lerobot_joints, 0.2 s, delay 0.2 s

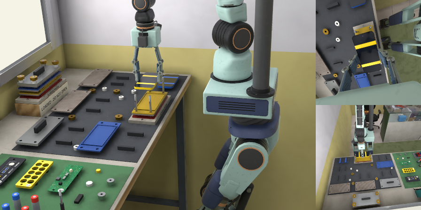R joints -43 5 -44 136 5 40 -96, 338 -5 138, 0 -1 -100, -100 -2 0, 69. Torso joints 393. Base. Camera -194 1584 776, 27 -87 -41, -96 -28 -5
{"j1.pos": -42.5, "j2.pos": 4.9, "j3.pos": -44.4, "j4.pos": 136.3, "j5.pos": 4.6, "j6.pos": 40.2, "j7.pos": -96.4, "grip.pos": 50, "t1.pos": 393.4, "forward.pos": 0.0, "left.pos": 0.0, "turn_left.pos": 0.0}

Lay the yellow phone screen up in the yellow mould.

{"j1.pos": -42.5, "j2.pos": 5.1, "j3.pos": -43.9, "j4.pos": 136.8, "j5.pos": 5.2, "j6.pos": 39.8, "j7.pos": -96.5, "grip.pos": 45, "t1.pos": 393.4, "forward.pos": 0.2, "left.pos": -0.1, "turn_left.pos": 0.0}
